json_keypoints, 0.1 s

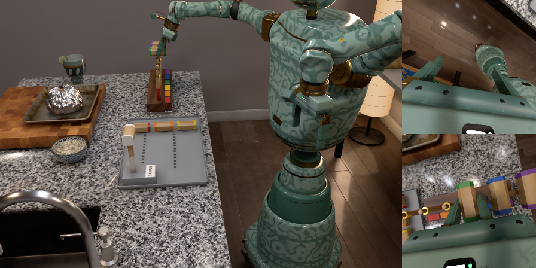R 461 -566 205, 48 -14 -87, -28 -96 1, 34. L 297 402 273, 0 0 -100, 0 -100 0, 110. Base. Camera 869 1189 837, -28 -81 -52, -94 34 -2
{"right": {"points": [403.6, -548.9, 308.9, 468.2, -540.3, 204.7, 453.4, -591.9, 205.0]}, "left": {"points": [297.0, 402.0, 393.0, 296.7, 337.1, 273.0, 296.7, 467.1, 273.1]}, "base": [0.0, 0.0, 0.000]}

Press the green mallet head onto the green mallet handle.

{"right": {"points": [402.8, -549.0, 304.3, 466.3, -545.3, 200.2, 454.3, -587.0, 200.5]}, "left": {"points": [297.2, 401.9, 393.0, 296.8, 336.9, 273.0, 296.9, 466.9, 273.0]}, "base": [0.0, -0.1, 0.000]}
